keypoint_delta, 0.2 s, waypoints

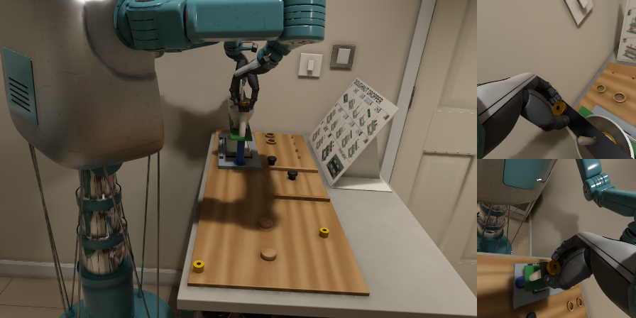R 37 304 1108, 0 100 0, -80 1 61, 35, tips 15 21 125, 22 71 125, 4 72 125. L 25 305 1359, 0 100 0, -27 0 -96, 36, tips 15 -21 124, 21 -72 125, 4 -72 125. Base. Camera 532, 3 41 91, 100 -7 0

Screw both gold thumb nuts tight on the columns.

R500500498510500528489499479t500500500i500500501m500500500 L500501501513499502488499497t500500500i500499500m500500500 B500500500
